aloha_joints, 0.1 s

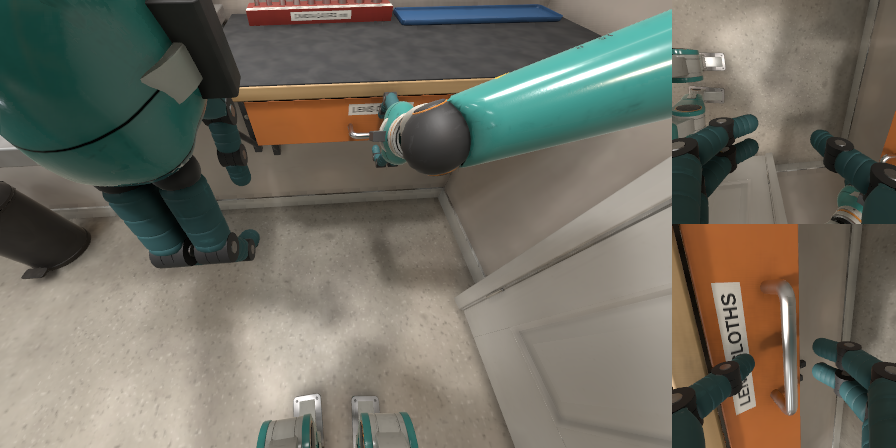R joints 64 37 -93 90 -4 -63 -70, 575 -127 759, 85 -1 -53, -53 -1 -85, 48, tips 0 -34 145, 12 32 147, -12 32 147. L joints 77 42 -78 134 -117 92 108, 303 70 884, 20 0 -98, 98 1 20, 43, tips 0 31 145, 12 -29 146, -12 -29 147. Torso joints 485. Base. Head -4 56. Camera 179 -5 1029, 56 -4 -83, -7 -100 0
[1.345, 0.738, -1.355, 2.344, -2.045, 1.612, 1.881, 0.34, 0.000, 0.031, 0.145, 0.012, -0.029, 0.146, -0.012, -0.029, 0.147, 1.114, 0.651, -1.626, 1.570, -0.077, -1.108, -1.227, 0.38, 0.000, -0.034, 0.145, 0.012, 0.032, 0.147, -0.012, 0.032, 0.147, 0.485, 0.000, 0.000, 0.000, -0.072, 0.978]

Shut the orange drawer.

[1.345, 0.738, -1.355, 2.344, -2.046, 1.613, 1.881, 0.56, 0.000, 0.045, 0.145, 0.012, -0.043, 0.146, -0.012, -0.043, 0.146, 1.108, 0.687, -1.626, 1.677, -0.083, -1.180, -1.231, 0.56, 0.000, -0.044, 0.145, 0.012, 0.043, 0.147, -0.012, 0.043, 0.146, 0.485, 0.000, 0.000, 0.000, -0.071, 0.977]
